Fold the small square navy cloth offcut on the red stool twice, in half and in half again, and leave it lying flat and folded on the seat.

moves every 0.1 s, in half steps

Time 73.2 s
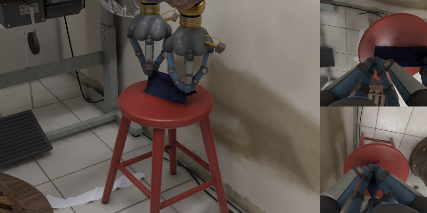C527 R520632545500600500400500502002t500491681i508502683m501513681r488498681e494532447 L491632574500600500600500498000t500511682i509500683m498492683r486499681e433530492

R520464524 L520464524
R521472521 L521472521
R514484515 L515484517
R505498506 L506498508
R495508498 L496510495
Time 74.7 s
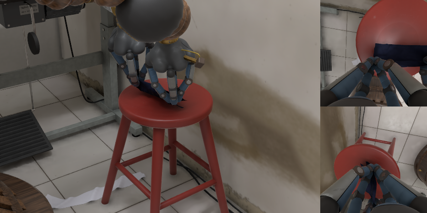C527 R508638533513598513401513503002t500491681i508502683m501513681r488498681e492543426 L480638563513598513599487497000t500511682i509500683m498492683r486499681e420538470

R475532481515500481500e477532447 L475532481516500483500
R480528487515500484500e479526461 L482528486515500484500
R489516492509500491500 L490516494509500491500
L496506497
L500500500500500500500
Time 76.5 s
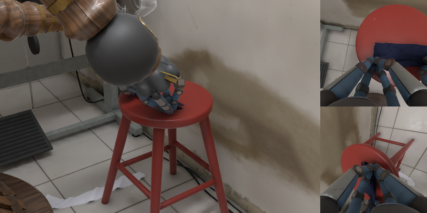C527 R505643530535588533406534508003t500490681i509501683m501513680r487498681e482554406 L476643560535588533594466492000t500511682i510500684m498492683r486499681e395549454

R496498500508500494500t500489498i517499497m499513499r487502499 L496498500507500492500t500512497i515499496m502481496r489501498
R499498498t500490500m500512501r487501501 L496498502t500512499m501485498r490500500
R500496496t500499500i504500499m500500501r499500501 L494498501t500499500i503500501m500497500r501500501
R502494490t500496500i504500499m500501500r498500500 L490496503499500503500t500501500i503500500m500498500r499500501
R502490486496500502500t500492500i508500499m500506500r494500500 L484492503497500504500t500505500i507500500m500494500r495500501
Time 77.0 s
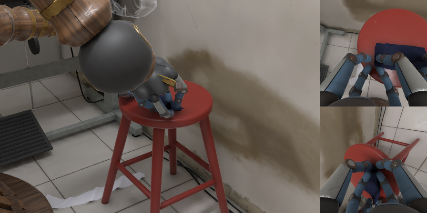C527 R505642530539584538408538510025t500478679i522500679m500523679r476500679e480555403 L475642560539584538592462490025t500522679i521500679m500478679r478500679e392550452

R502486481492500506500t500485500i514500500m500513500r487500500 L480486505493500508500t500513500i514500500m500487500r487500500
R504480480488500512500t500483500i517500500m500517500r483500500 L479480508488500512500t500516500i518500500m500483500r483500500
R506474484482500518500 L484474508484500517500t500517500i519500500m500481500r481500500
R506468490479500521500r493500500 L490468507479500521500t500512500i513500500
R506464499476500525500 L497466508476500525500m500492500r492500500
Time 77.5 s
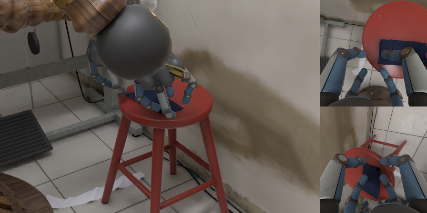C527 R506637524528592526404528506062t500459679i540500678m500541679r459500679e488548405 L470637561528592527596473494068t500544679i543500679m500457679r456500679e401546455

R504466509476500525500 L503464510476500525500
R494480520484500517500 L490464516481500520500
R486494531 L474466524486500513500
R480502541499500503500 L467468527491498509500
R477506549498500501500 L467468529493500508500
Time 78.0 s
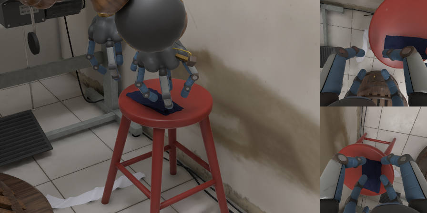C527 R504634531516598515401515503064t500458679i541500679m500541679r459500679e492544418 L466628566512599512599488497073t500546679i546500679m500454679r454500679e415539464

R475508554498500501500 L467472527491500509500e520500532
R474508557498500501500 L466472530491500509500
R473508555 L466470530493500508500
R476506552500500500500 L467470527493500508500
R481504543 L467470527491500509500
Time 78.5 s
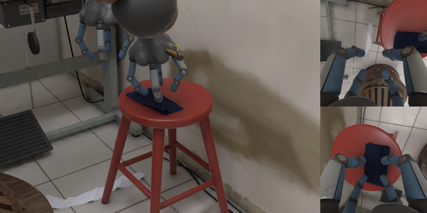C527 R497636545514598513401514503064t500458679i541500679m500542679r459500679e489543435 L456620573504600504600496497073t500546679i546500679m500454679r454500679e420538472

R484502532500500500500 L468472526491498509500
R491502518 L481482516
L493494503
hold
hold
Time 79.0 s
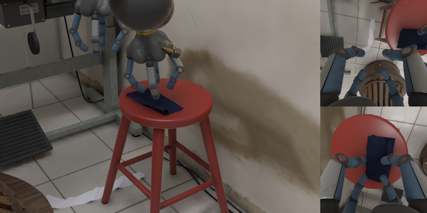C527 R496637550514598513401514503064t500458679i541500679m500542679r459500679e488543440 L452616577500600500600500498073t500546679i546500679m500454679r454500679e423537476

R497498499
hold
L499500503
hold
hold
hold
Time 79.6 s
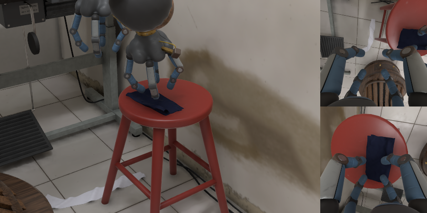C527 R495637550514598513401514503064t500458679i541500679m500542679r459500679e488543440 L452617577500600500600500498073t500546679i546500679m500454679r454500679e423537477

R497512493500508500500
R494524487500516500500
R494526492500512500500
R496522497
R497518499 L500500500
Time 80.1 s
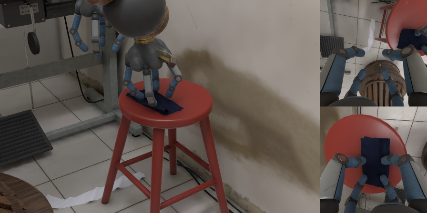C527 R495643548515598512402514511064t500458679i541500679m500542679r459500679e485546439 L452617577500600500600500498073t500546679i546500679m500454679r454500679e423537477

R499514498
R500506500
hold
Ri501500501m500501501
hold
Rt500502500i499500501m500499501r502500500
R497502499t500504500i496500500m500496500r505500500
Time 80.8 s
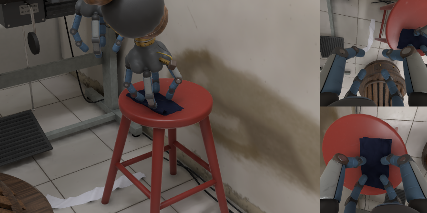C527 R495644548515598512401513511062t500459679i540500679m500540679r459500679e485546440 L452617577500600500600500498073t500546679i546500679m500454679r454500679e423537477

R496502497t500504500i496500500
R496502495t500504500i496500500m500496500r505500500
Rt500504500i496501500m500496500r505500500
R495502498t500504500i496501501m501497501r505500500
R494502496t500504500i497501501m501497501r505500500
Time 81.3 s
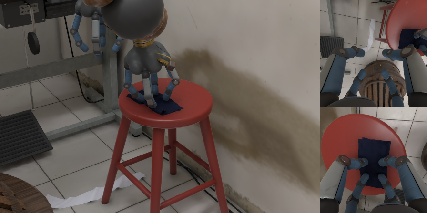C527 R494645548515598512402513511048t500466679i533499678m499533678r467500679e485547439 L452617577500600500600500498073t500546679i546500679m500454679r454500679e423537477

Rt500504500i497501501m501497501r505500500
R496502495t500504500i496501500m501496500r505500500
R494502496t500504500i496501500m501496500r505500500
R494502496t500504500i496501500m501496500r505500500
Rt500504500i496500501m501497501r505500500
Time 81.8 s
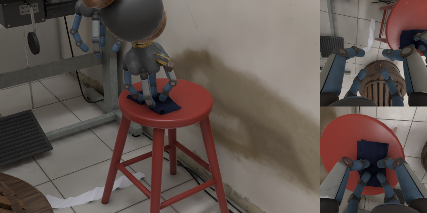C527 R493645547515598512402514511035t500472679i526500678m500527678r474500679e484547438 L452617577500600500600500498073t500546679i546500679m500454679r454500679e423537477

R495502498t500504500i497500501m501497501r505500500
R494502496t500504501i496500501m500497501r505500500
R494502496t500504500i496501500m500496500r506500499
R494502496t500505500i496501500m501496500r506500500e503496501
R494502496t500506500i496501501m501496501r505500500
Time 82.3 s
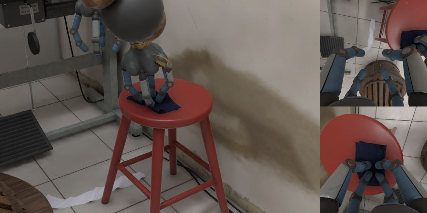C527 R492645546515598512402514511022t500479679i519499678m499521678r482500679e485547438 L452617577500600500600500498073t500546679i546500679m500454679r454500679e423537477

R494502496t500505500i496501501m501497501r505500500
Rt500505500i496501501m501496501r506500500
R496502497t500506499i495501500m501496500r506500499
Ri495501500m501496500r506500499
Rt500505500i495501500m501495500r506500499
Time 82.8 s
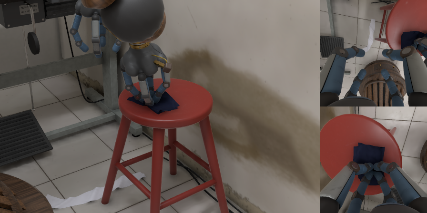C527 R491645545515598512402514511010t500486679i513499679m499515679r487501680e485547437 L452617577500600500600500498073t500546679i546500679m500454679r454500679e423537477

Rt500505500i495501500m501495500r506499499
Rt500506500i494501500m501494500r508499500
Rt500508499i499501499m501499499r504499499
R500498500t500507496i493502496m502493496r510499495
R500494500t500512493i486502492m502486492r517498490
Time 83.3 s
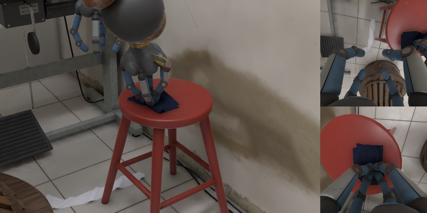C527 R492644545515598512402514511006t500488681i512499680m498514680r488503682e485547437 L452617577500600500600500498073t500546679i546500679m500454679r454500679e423537477

R498486501t500514491i480502489m502479489r523497487
R497480499i480502489
R499478498 L497498499
R500480500i480502489
hold
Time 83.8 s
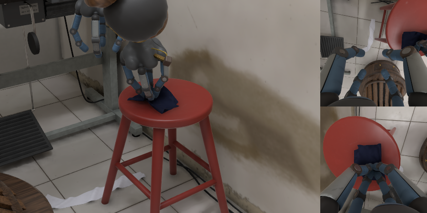C527 R492640545515598512402514511005t500488680i511498680m498513680r489502682e486546436 L452617577500600500600500498073t500546679i546500679m500454679r454500679e423537477

R498496501t500515492
hold
hold
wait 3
R500484500506500504500
R500470500513500509500
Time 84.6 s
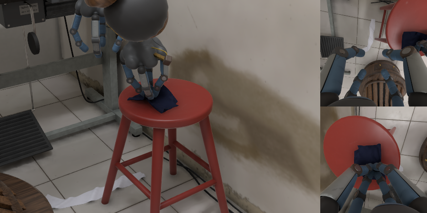C527 R491639546514598514401512511005t500488681i511498681m498513680r488502682e487546435 L452617577500600500600500498073t500546679i546500679m500454679r454500679e423537477

R501460502519500515500
R501458506522500518500
R502460513524500522500
R502464517527500523500
R502472519528500522500
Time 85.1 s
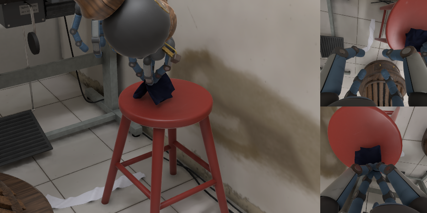C527 R492628549497594534401492512005t500488681i511498680m498513680r488502682e487549422 L452617577500600500600500498073t500546679i546500679m500454679r454500679e423537477

R502484519528500522500
R502496517527500523500
R502502514527500523500
R505508506527500520500
R508512498525500519500
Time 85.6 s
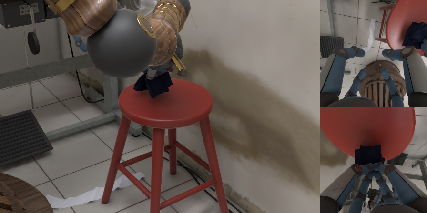C527 R492627554478580556405470507005t500488681i511498680m498513680r488502682e481555414 L452617577500600500600500498073t500546679i546500679m500454679r454500679e423537477

R514514489520500515500e480516481
R516518479516500510500e485512483
R521520470508500507500
R524522466
R527528465
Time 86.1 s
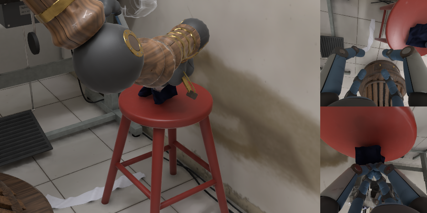C527 R497632548471570565408460502005t500488681i510498680m498513680r488502682e476558409 L452617577500600500600500498073t500546679i546500679m500454679r454500679e423537477

R529532464499500498500
R526534467
R522534472496500497500
R516528479496500495500
R509522487496500495500
